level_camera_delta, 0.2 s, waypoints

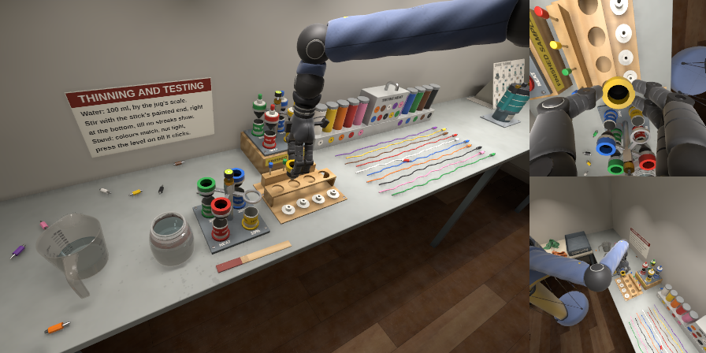R 134 506 694, 0 100 2, 22 2 -97, 46, tips 0 -35 176, 15 32 178, -15 35 178. Base. Camera 695, 4 63 77, 100 -7 0

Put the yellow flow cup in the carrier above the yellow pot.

R450485460499500500486t500511497i500491498m500490498 B500500500
